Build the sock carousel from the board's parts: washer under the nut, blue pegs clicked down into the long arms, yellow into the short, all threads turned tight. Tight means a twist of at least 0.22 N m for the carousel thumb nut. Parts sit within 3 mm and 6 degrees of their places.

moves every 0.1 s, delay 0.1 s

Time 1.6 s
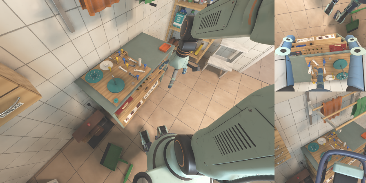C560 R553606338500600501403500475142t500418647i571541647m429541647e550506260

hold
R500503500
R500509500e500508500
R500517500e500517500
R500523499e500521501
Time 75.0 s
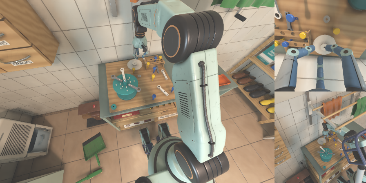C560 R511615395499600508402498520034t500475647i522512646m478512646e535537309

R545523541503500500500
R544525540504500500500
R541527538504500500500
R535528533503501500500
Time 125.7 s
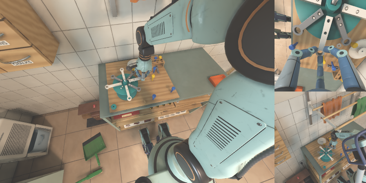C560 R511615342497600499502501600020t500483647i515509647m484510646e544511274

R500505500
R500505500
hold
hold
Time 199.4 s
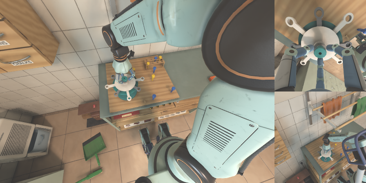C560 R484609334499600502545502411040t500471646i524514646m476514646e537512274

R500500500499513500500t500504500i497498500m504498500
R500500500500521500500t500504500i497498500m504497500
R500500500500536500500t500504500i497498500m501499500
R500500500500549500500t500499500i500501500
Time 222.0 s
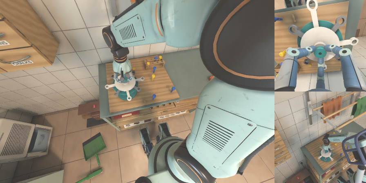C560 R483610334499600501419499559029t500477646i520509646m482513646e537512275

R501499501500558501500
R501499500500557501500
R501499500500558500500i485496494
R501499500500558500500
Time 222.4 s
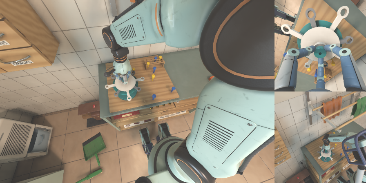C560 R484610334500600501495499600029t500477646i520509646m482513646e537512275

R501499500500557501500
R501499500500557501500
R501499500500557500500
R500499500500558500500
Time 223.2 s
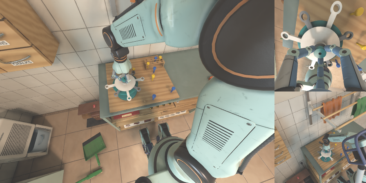C560 R484610334499600501599501489029t500477646i520509646m481512646e536513275

R500499499500554500500
R500499500500534500500
R500499500500512500500
hold
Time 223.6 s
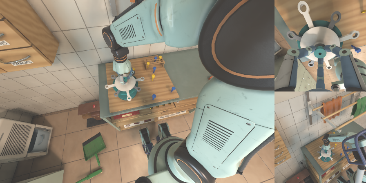C560 R484610334499600501580501440029t500477646i520510646m481512646e536513275

hold
hold
Rm514492493
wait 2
R500498500500496500500t500504498i492498497m507496497
R500498500500491500500t500499500i499500500m500499500
R500499499500484500500t500498500i502501500m498501500
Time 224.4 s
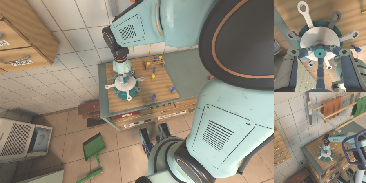C560 R484610334499600501583501444030t500477646i520510646m480512647e536513275

R500499499500474500500t500496500i504501500m498502500
R500499500500461500500
R500500500500450500500t500499500
R500500500500446500500t500501500m499501500
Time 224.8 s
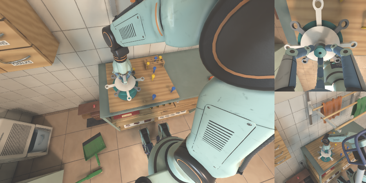C560 R484610334499600501599501488037t500473646i523511646m478514647e537512275

R500500500500444500500t500500501i501502500m498501500
R500500500501445500500m498500500
R500500500501445500500t500499501i501502500
R500500500500445499500t500499500
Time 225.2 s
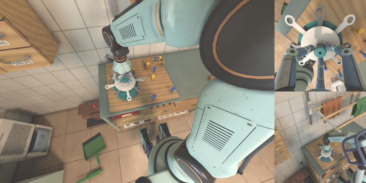C560 R484610334499600502575500566039t500473647i524513646m476514647e537512274

R500500500500444499500
R500500500500445500500i500501500
R500500500500444500500
R500500500500444500500
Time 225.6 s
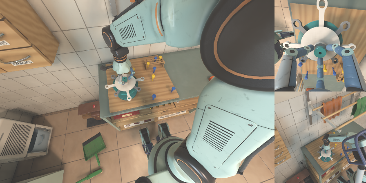C560 R484610334499600502500498600040t500472647i524514646m476514647e537512275

R500500500500445499500
R500500500500444499500
R500500500500445500500
R500500500500445500500
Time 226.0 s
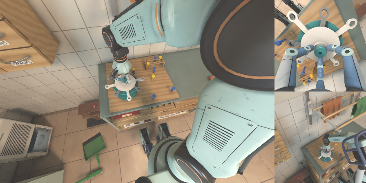C560 R483610334499600501425498566040t500472647i524514646m476514647e537512275

R500500500500445500500
R500500500500444499500
R500500500501446499500
R500500500501445500500
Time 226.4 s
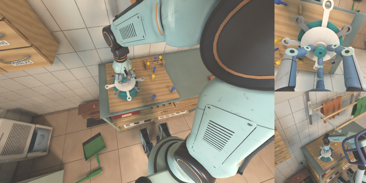C560 R484610334499600501401499489040t500472647i524514646m476514647e537512275

R500500500500448500500
R500500500500468500500
R500500500500489500500
R500500500500498500500
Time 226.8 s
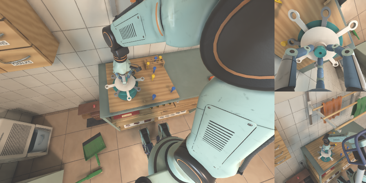C560 R484610334499600501424500435040t500472647i524514646m476514647e537512274

hold
hold
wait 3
R500501500
hold
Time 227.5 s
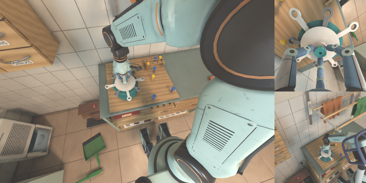C560 R483610334499600501425500434040t500472647i524514646m476514647e537512275

hold
hold
R500500500500502500500t500505500i496498500m505497500
R500500500500505500500
R500500500500508500500t500505500i496498500m505497500
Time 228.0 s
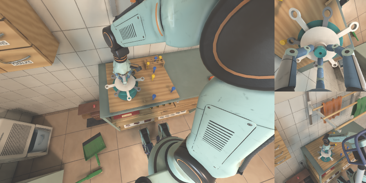C560 R483610334499600501423500436036t500474647i523513647m478513647e537512275

R500500500500514500500t500505500i496497500m501499499
R501500500500530500500t500500499i496497500
R501500500500545500500t500505498i494497498m507494497
R500500500500552500500t500513494i484491491m518488491
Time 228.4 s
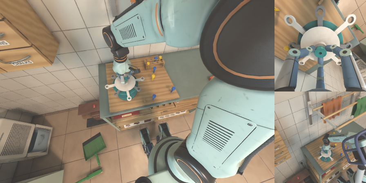C560 R484610334499600501406499466032t500476647i521511647m479513647e537512275

R500500500500553500500t500520491i475488485m527484485
R500500500499554501500t500521489i473487483m527484483
R500500500500553501500t500521490
R500500500500544500500m526485484
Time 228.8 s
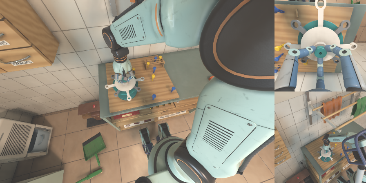C560 R484610334499600501410498544028t500479646i520510646m482511646e537512275

R499499500500536500500t500518492i476489486m523486487
R499499500500533501500t500514494i480492490m518489490
R500500500500532501500t500515493i479492489m519488489
R500500500500531500500t500518492i476491487m522486487
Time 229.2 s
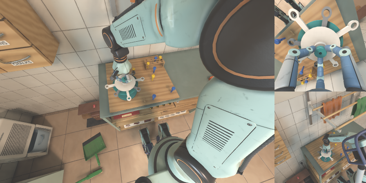C560 R484610334499600502447498585028t500478646i520510646m481511646e537512275

R499500500500532500500t500519490i473489484m524485485
R499500500500532501500t500520490i472489483m525484484
R499500501500532501500
R499499501500531500500
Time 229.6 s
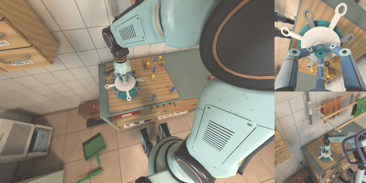C560 R484610334499600501493498600028t500479646i520510646m482512646e536512275

R499499501500532500500
R500500501500532501500
R500500501500531501500
R499499501500523500500i471491483
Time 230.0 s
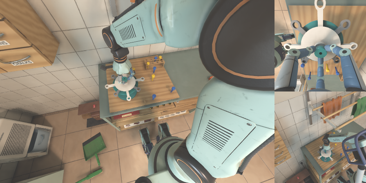C560 R484610334499600501539499592028t500479646i521509646m483512646e537512275

R499499501500516500500m522482485
R500499502500512500500
R500499502500511500500
R500499502501511500500i469493483m521480485
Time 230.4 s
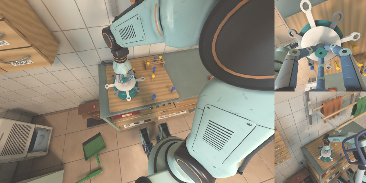C560 R484610334500600501559500580028t500478646i522508646m484513646e536513275

R500499502501511501500
R500499502500511501500i468494483m520479485
R500499502500512500500
R500499502500512500500
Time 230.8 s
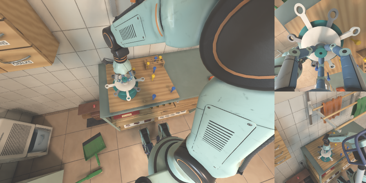C560 R484610334499600501572500570028t500478646i521508646m483513646e536513275

R500500500500498500500i468495482m520478485
R500500500500494500500
hold
hold
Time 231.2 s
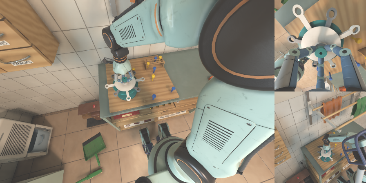C560 R483610334499600501572500570028t500479646i521510646m483512646e536513275

Rt501520490i468495483m520478485
Rt501516492i473494486m519484488
Rt500506498i490498497m507493497
R500499500t500499500i501500500m499500500
R500498501t500497500i502502500m497501500
R500497501t500495500i503503500m496502500
R500491500t500494500i504504500m493502500
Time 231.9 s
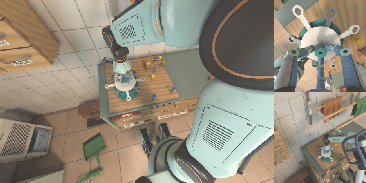C560 R484609334499600501572500569035t500475646i524511646m480514646e537512275

R500483500i503503500m494501500
R501482503500502500500i501502500m496500500
R503485509500504500500i500502500
R507493524500511500500
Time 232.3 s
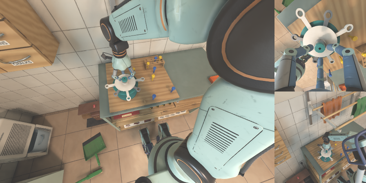C560 R484602336499600501574500567043t500470646i526514647m474515647e538512274

R511500540500518500500
R513508550500522500500
R515516552500524500500
R515525550501524500500
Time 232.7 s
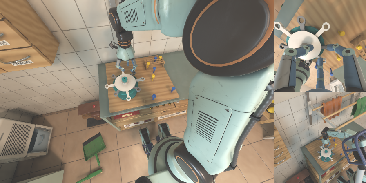C560 R490605356499600500592501540044t500470646i526515647m474515647e534518285

R513531547501522500500
R511535541501519500500
R510536534501515500500
R506531521501510500500
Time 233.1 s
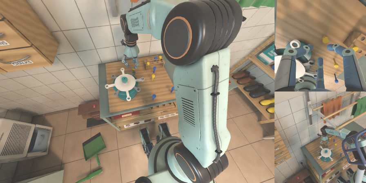C560 R495620374499600500599501512044t500470646i526515647m474515647e530530300

R502522508
R500512501
R500504500501500500500
hold
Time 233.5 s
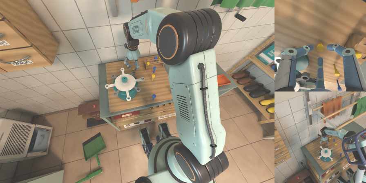C560 R495626376499600501600501509044t500470646i526515647m474515647e530532303

hold
R500506499
R499512499500499499500
R499513500
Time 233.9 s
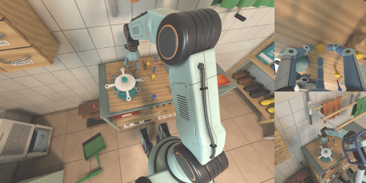C560 R495628376500600501600500509044t500470646i526515647m474515647e529533303

R500510500
R501505500
hold
hold
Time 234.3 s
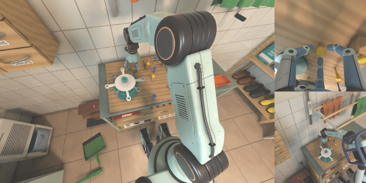C560 R495631376500600501600500510044t500470646i526515647m474515647e529534304

Rt500504500i496498500m504497500
hold
Rt500504500i496497500m504497500
Rt500504500i496497500m504498500
Rt500504500i496497500m504498500
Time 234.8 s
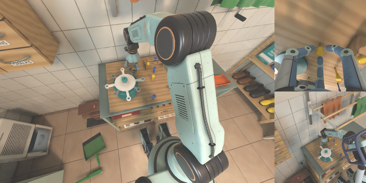C560 R495631376500600501600500510034t500475646i522512647m479512647e529534304

Rt500504500i495498500m504498500
Rt500504500i495498500m504498500
Rt500504500i495498500m504497500
Rt500504500i495497500m504497500
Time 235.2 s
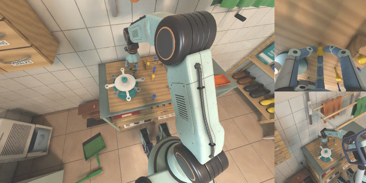C560 R495631376500600501600500510023t500480646i516510647m483510647e529534304

Rt500504500i495497500m505497500
Rt500502499i496498498m504498498
Rt500505497i493495495m508496495
Rt500508496i489494493m511494493
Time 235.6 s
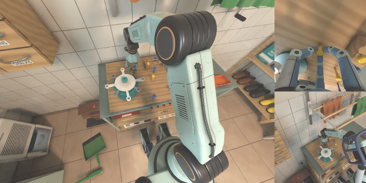C560 R495631376500600501600500510020t500481646i515509647m484509647e529534304

Ri490494494
R500499500i490495495m510495495
R500493500
R500484500
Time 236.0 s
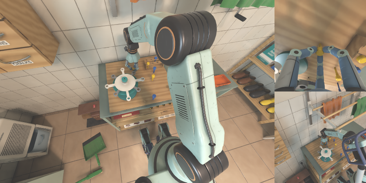C560 R495630376500600501600500510019t500481646i514508646m485508646e529533303

R500469497
R500457491500502500500
R500452479500504500500
R501453469500505500500
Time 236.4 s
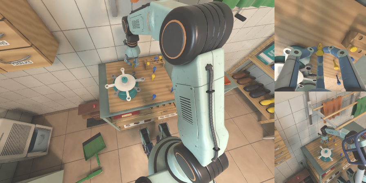C560 R495613371500600502600500507019t500481646i514508646m485508646e532526296

R502459465500506500500
R502465465499506500500
R501478473499504500500
R500489483499503500500
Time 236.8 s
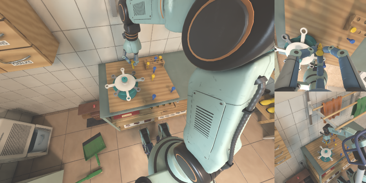C560 R496598358499600502600501499019t500481646i514508646m485508646e537516283

R500496492
hold
hold
R500500500
Rt500509496i489493494m512493494
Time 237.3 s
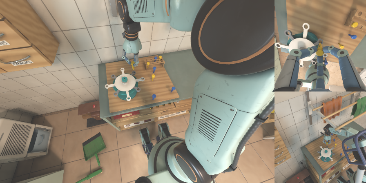C560 R496597355499600501600501498019t500481646i514508646m485508646e538515281

R501504499500500502500t500515492i482490489m518490489
R503507498500500504500t500517491i480488487m521488487
R502508498i479488487
R501508499t500516492
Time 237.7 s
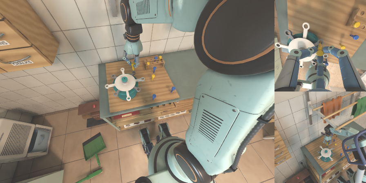C560 R497600355496600501600504498018t500482645i514508646m485508646e539515280

R500509500
R500511500
R500513500
R500515500
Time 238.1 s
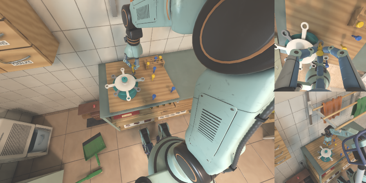C560 R497604355496600501600504498018t500482645i514508646m485508646e538515282

R500516500
R500516500501500500500
R500515500
R500513500
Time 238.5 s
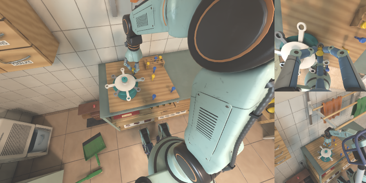C560 R497611355496600502600504498018t500482645i514508646m485508646e537516283

R500510500
R501509499
R500509500
R500508500
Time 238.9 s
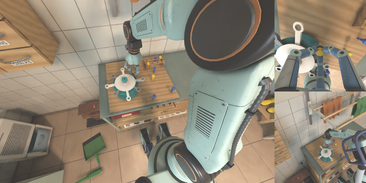C560 R497616355496600502600504498018t500482645i514508646m485508646e537517285

R500508499
R500510499
R500511499
hold
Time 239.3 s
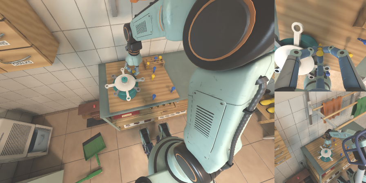C560 R497617355496600503600504498017t500482645i514508645m486508645e536517285

R500505499
R500501499
R500499499
R499498499
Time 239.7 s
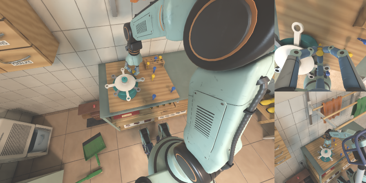C560 R497616355496600502600504498018t500482646i514508646m486508645e537517284

R499498500
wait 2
R500498500t500508496i489494494m511494494
R500497500t500499500i499500500m501500500
Rt500498500i502501500m498501500
R500496499t500496500i503502500m497502500
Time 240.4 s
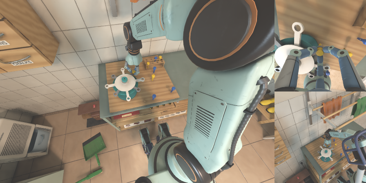C560 R497616355496600502600504498021t500481646i515509647m484509646e537517284

R500490499t500494500i506503499m495503499
R500485500i507504500m495503500
R504484501i505503500
R511487501499499500500t500499501
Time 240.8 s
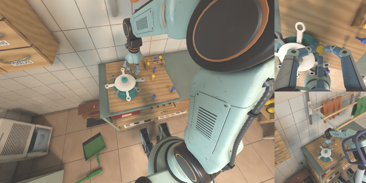C560 R497611355496600502600504498033t500475646i521512646m479512646e538516282

R527493504500497499500
R543500506500496498500
R551512506500495498500
R551523505500495498500
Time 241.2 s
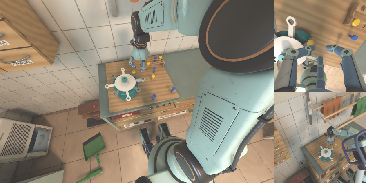C560 R511609357497600502600503502035t500474647i523513646m478512646e542514281

R546531505500496498500
R538532504500496498500
R525527503
R513519501500499499500
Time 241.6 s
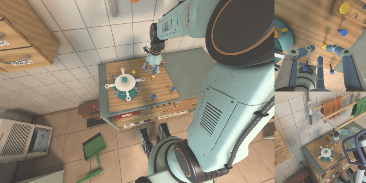C560 R530622358499600501600501509035t500474647i523513646m478512646e545516285

R505510500
hold
hold
hold
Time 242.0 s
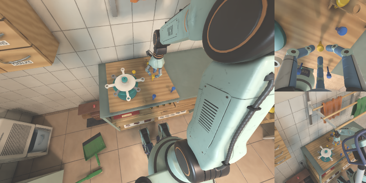C560 R532626359500600502600500509035t500474647i523513646m478512646e545517286

R500506500
R500512500
R500513500
R500511500
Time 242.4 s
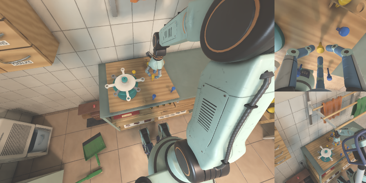C560 R532630359500600501600500509035t500474647i523513646m478512646e545518288

R500506500
hold
hold
R500500500t500506500i497498501m503498501
hold
